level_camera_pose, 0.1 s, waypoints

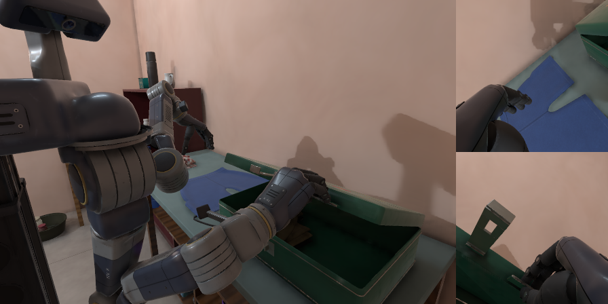R 151 214 428, 74 41 53, 33 -91 24, 0, tips 16 37 124, 22 51 125, 3 52 125, -12 52 121, -28 49 109. L -119 235 860, 0 100 0, -81 0 -59, 96, tips 15 12 123, 21 -106 124, 4 -106 125, -13 -107 122, -28 -104 102. Base. Camera 450, -1 28 96, 100 3 0
R538553357574541553533409524000t500500500i500500500m500500500r500500500l500500500 L470559465500600500419500441096t500500500i500500500m500500500r500500500l500500500 B500500500

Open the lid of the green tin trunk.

R544543361572546552538411527000t502516494i499493497m501496498r500499499 L470559465500600500418500442096
